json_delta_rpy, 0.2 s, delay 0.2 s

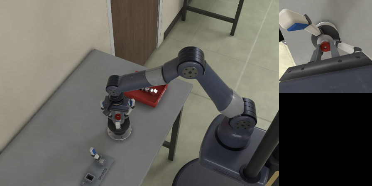R 571 175 121, 0 0 -100, 95 30 0, 28. Camera 91 885 1315, 29 -57 -77, -89 -46 0

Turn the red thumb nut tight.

{"arm": {"position": {"x": 0.9, "y": 0.1, "z": 1.0}, "rotation": {"roll": 0.0, "pitch": 0.0, "yaw": 3.0}, "grip": 0.00}}
